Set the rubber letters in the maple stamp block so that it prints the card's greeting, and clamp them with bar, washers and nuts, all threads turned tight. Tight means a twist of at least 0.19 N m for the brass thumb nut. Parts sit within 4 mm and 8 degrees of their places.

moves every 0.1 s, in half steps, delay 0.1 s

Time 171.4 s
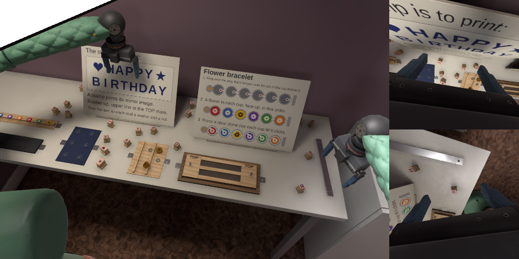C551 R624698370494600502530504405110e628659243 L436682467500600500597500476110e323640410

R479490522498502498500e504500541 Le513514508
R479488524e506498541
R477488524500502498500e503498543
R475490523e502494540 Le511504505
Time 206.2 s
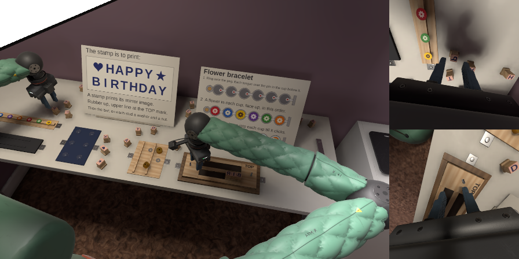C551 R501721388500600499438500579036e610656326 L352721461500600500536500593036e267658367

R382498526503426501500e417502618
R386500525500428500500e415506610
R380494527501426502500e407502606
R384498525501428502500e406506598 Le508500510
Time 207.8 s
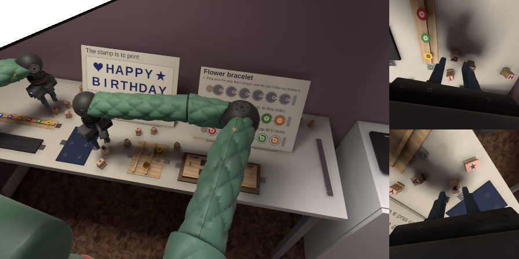C551 R418721408500600500435500424036e542656384 L352721461500600500536500593036e267659367

hold
hold
R501506497
R501518497
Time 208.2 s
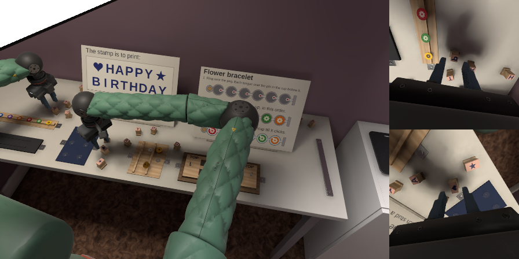C551 R418722408500600500436500423036e541657384 L352721461500600500536500593036e267659367

R502534499
R502544499
R501538497
R499524496
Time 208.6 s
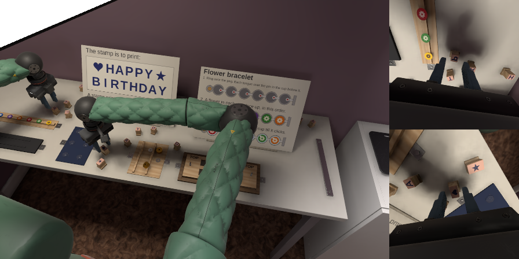C551 R418730408500600499436500423036e541662384 L352721461500600500536500593036e267659367

R499510498
hold
hold
R503496497501500502464
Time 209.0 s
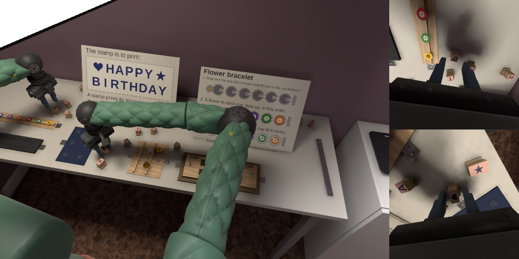C551 R418732408500600500436500423036e541663384 L352721461500600500536500593036e267659367

hold
hold
hold
hold
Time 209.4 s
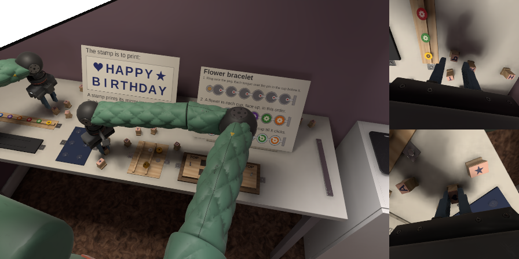C551 R418732408499600500436499423017e542663384 L352721461500600500536500593036e267659367

hold
R501482497
R501464497
R502442499e497472503
R506430498500504500500e502466499
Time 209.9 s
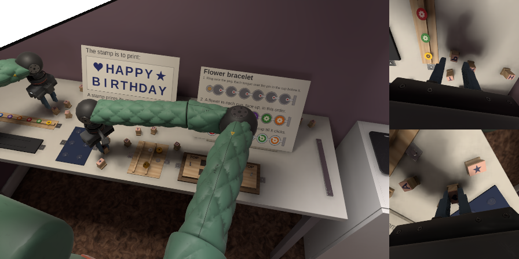C551 R418727408499600500436500423017e542659384 L352721461500600500536500593036e267658367

R523442494500514500500e519476493
R548464491500526500500e539488484 Le506506511
R580480486500542500500e570496470
R604496481500556500500e585502458 Le506512511
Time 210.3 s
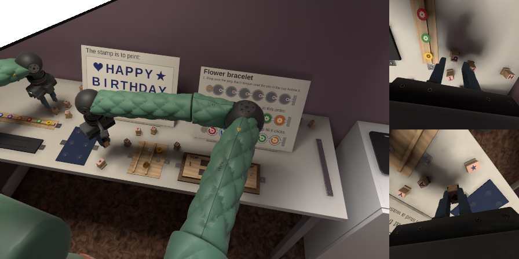C551 R425717407499600500426500433017e552654380 L352722461500600500536500593036e267658367

R621494481500568500500
R626500477498572501500
R628496479500574500500
R628498479499574498500e599502426
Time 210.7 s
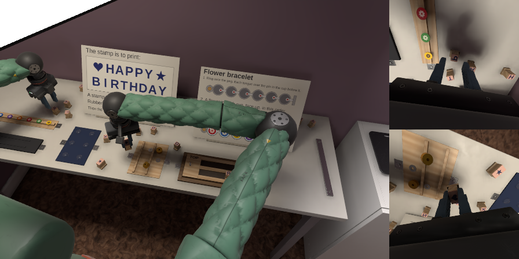C551 R451717403499600501402499478017e576654365 L352721461500600500536500593036e267659367

R628498479497572499500e596496418
R628498479497572499500
R630498478499574498500
R628496479500574500500e580502405
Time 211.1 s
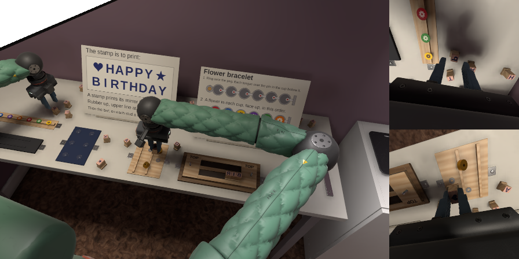C551 R482717398500600500408499539017e597654345 L352721461500600500536500593036e267660367

R628498479500574500500
R624498478499572498500
R628500479499572498500
R629498481500572500500e557504394
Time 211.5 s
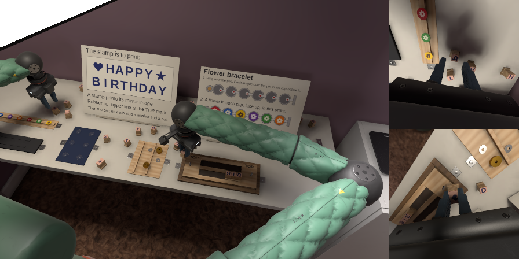C551 R507717394500600500437500578017e613655320 L352721461500600500536500593036e267659367

R627498479500572500500e548498397
R624496478499572498500
R620498480499568498500
R606498482500560500500
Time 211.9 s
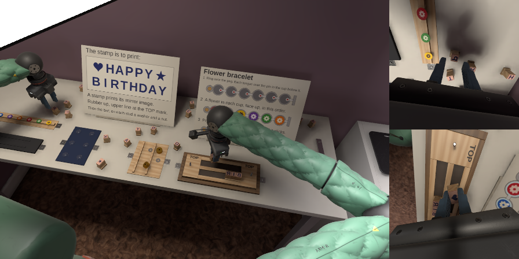C551 R534717390500600500487500599017e623656297 L352721461500600500536500593036e267659367

R580502486500544500500
R554508491499530498500
R526522495499514498500e501504496
R509536497
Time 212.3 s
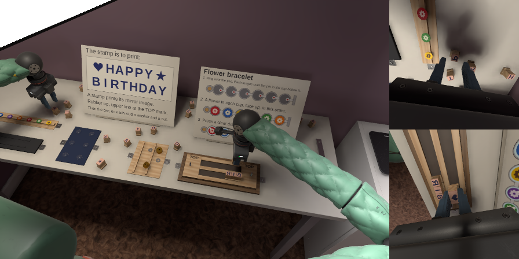C551 R549719388500600500517500599017e626657287 L352721461500600500536500593036e267659367

R501534497
R499522498
R501510497
R501502497
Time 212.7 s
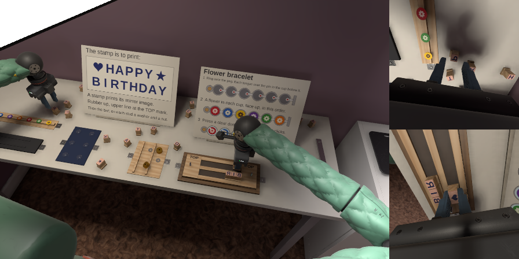C551 R550725387501600500517500598017e626659287 L352721461500600500536500593036e267659367

hold
hold
R502502499500502500500
R506506500501502502500
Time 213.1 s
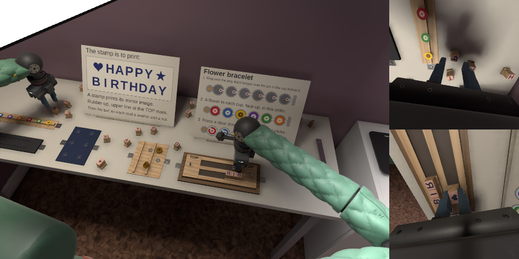C551 R550726387501600500518500598017e626659287 L352721461500600500536500593036e267659367

R506508498
R503508497
R502508499
R502506499
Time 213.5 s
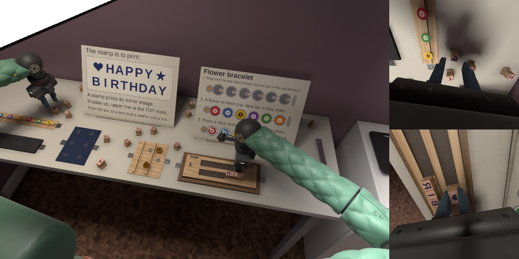C551 R551728388500600500518500598017e626660286 L352721461500600500536500593036e267659367

R502502499
hold
hold
R501500497500500500519
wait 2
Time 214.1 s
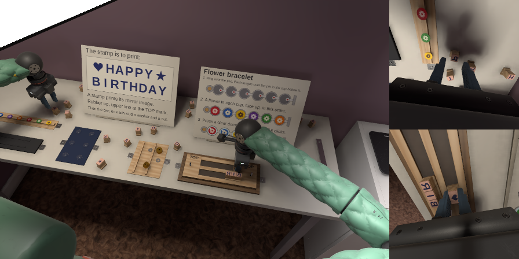C551 R551729388500600500518500598025e626660286 L352721461500600500536500593036e267659367

hold
R501488497
R501474497
R502464499
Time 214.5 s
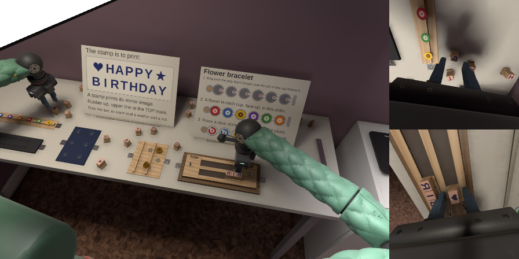C551 R551726388500600500518500598036e626659286 L352721461500600500536500593036e267659367

R507462502
R524470508
R550484516e499492498
R580494520e505498483
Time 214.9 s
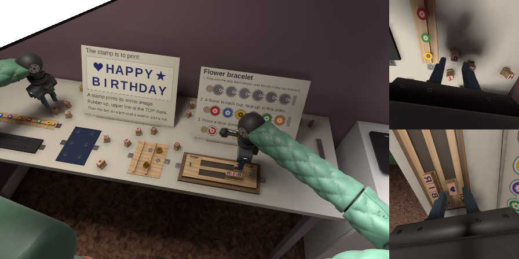C551 R557721390500600500518500598036e626658284 L352721461500600500536500593036e267659367

R605498519503502501500e504500471
R623500515504506505500
R629498510507510506500
R628496507508514510500
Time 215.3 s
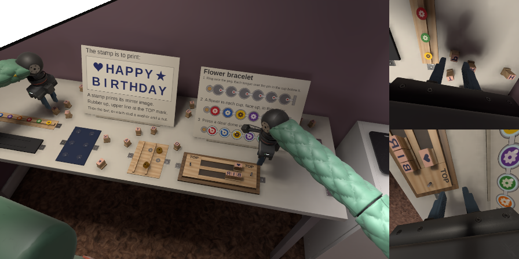C551 R582721394496600502522498598036e628658273 L352721461500600500536500593036e267659367

R626498507509518514500e505506460
R628498513510520516500e502502471
R622498524510520516500e502504493
R616498543510520516500e499506520
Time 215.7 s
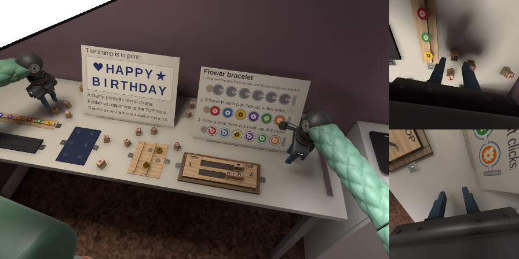C551 R606721396487599509534496594036e629659265 L352721461500600500536500593036e267659367

R603496567508520516500e496504553
R584494591509520518500e490506584
R560496612509520518500e485508610
R534496624506520517500e476510628
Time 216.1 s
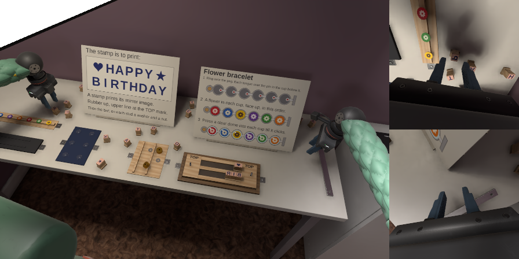C551 R628721412475595518548496587036e627660279 L352721461500600500536500593036e267659367

R516494631506518517500e468514639
R501492625505514513500e461512631
R492492613505512509500
R490494589504508505500
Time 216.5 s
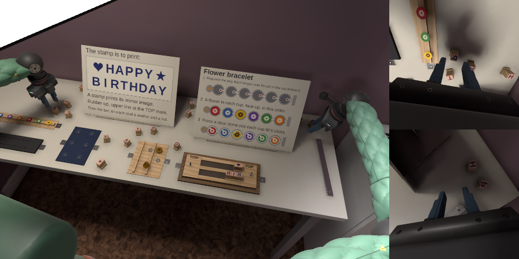C551 R632721439467591524559500581036e621662303 L353721461500600500536500593036e267659367

R488496562501504504500
R490500531
R495500510
R498498501502500499500
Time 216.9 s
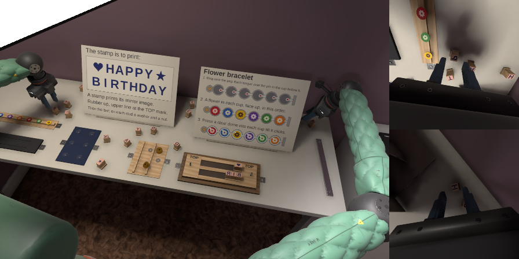C551 R631721450465590526561501579036e617663313 L352721461500600500536500593036e267659367

hold
hold
hold
R497496499
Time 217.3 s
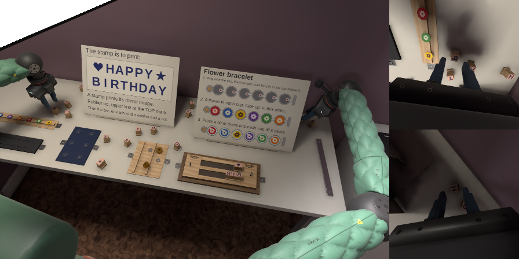C551 R631721451465590527561500579036e617664313 L352721461500600500536500593036e267659367

hold
hold
R497496497
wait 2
R496506501
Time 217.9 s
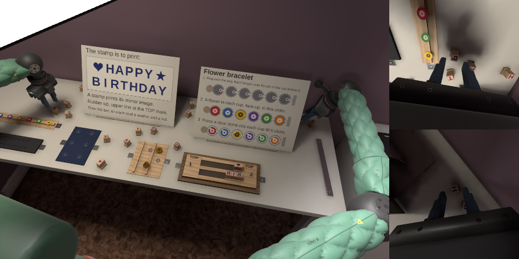C551 R630721450465590527561500579036e617664312 L352721461500600500536500593036e267659367

R491518503
R484532508500498500500
R481540511e482518532
R484536508
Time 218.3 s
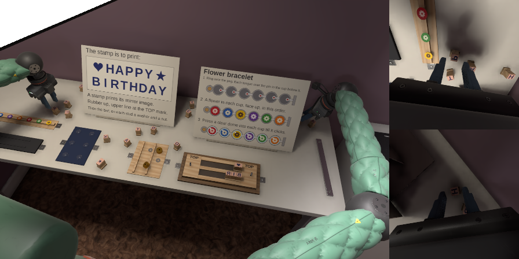C551 R627728453465590526560500580036e616666315 L352721461500600500536500593036e267659367

R491522503
R496510499
R497498499500498500500
hold
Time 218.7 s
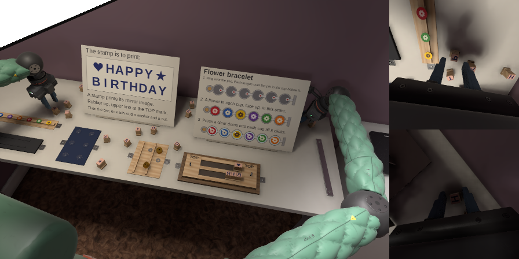C551 R626731453465590526560500580036e616667316 L352721461500600500536500593036e267658367

R499496498500500500464
R499498498
hold
hold
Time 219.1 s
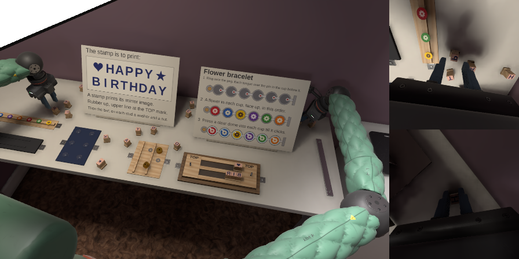C551 R626731453465590526560500580017e616667316 L352721461500600500536500593036e267658367

hold
hold
R499482498
R499464498
R501442496
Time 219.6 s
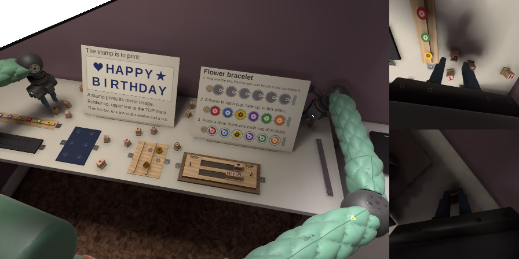C551 R626728453465590526560500580017e616666316 L352721461500600500536500593036e267658367

R504428492e495476510
R515438477500498500500e500476500
R527462458500496500500
R543482431500494500500
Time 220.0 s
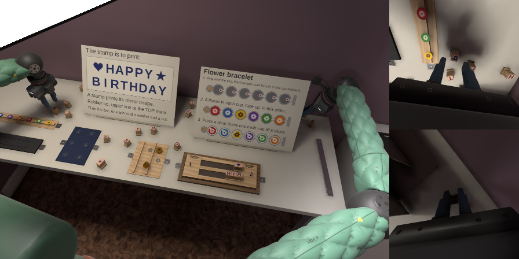C551 R629717449465590526559500581017e618661311 L352721461500600500536500593036e267660367

R549492406500492500500
R532500384501490502500e530504414
R503498375501488502500e530502402
R463496381500486500500e526498401
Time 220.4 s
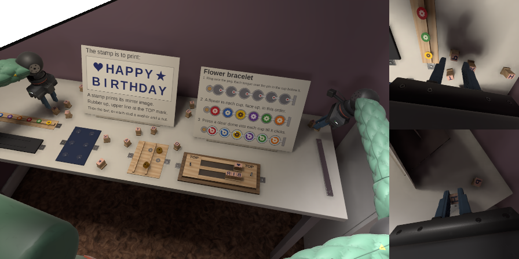C551 R635716422463590523552499585017e625661289 L352721461500600500536500593036e267659367

R424498398498484501500
R397498421498480501500
R384496438500478500500
R376498451498478501500
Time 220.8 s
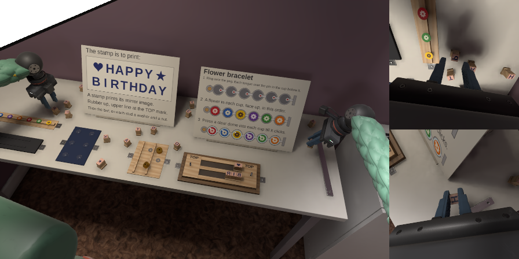C551 R613716406461590517539499592017e628661271 L352721461500600500536500593036e267659367

R369498456499478503500e502498489
R370496464501482502500
R370494471500484500500
R365496475500484500500
